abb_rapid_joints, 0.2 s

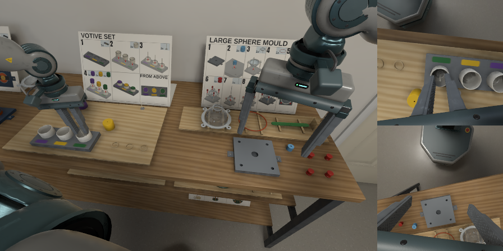R joints 105 18 -81 116 -70 96 -79, 442 -4 1097, 0 0 -100, 0 100 0, 128. L joints 15 117 -42 123 -78 56 -129, 332 587 933, 0 0 -100, -58 82 0, 22. Torso joints 680. Base. Camera 125 40 1407, 61 32 -72, 47 -88 0
T_ROB_R: MoveAbsJ [105.4,17.7,-80.6,116.3,-70.5,95.8,-79.2], vmax, fine, tool0;
T_ROB_R: g_MoveTo 128.0;
T_ROB_L: MoveAbsJ [15.4,117.4,-41.7,122.8,-78.4,56.4,-129.1], vmax, fine, tool0;
T_ROB_L: g_MoveTo 21.9;
Set_torso [680.4];
Set_base [0.0,0.0,0.0];

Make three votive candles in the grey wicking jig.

T_ROB_R: MoveAbsJ [105.4,17.8,-80.6,116.4,-70.5,95.8,-79.2], vmax, fine, tool0;
T_ROB_L: MoveAbsJ [16.2,118.5,-40.9,122.8,-76.6,57.6,-130.1], vmax, fine, tool0;
Set_base [0.0,-0.1,0.0];
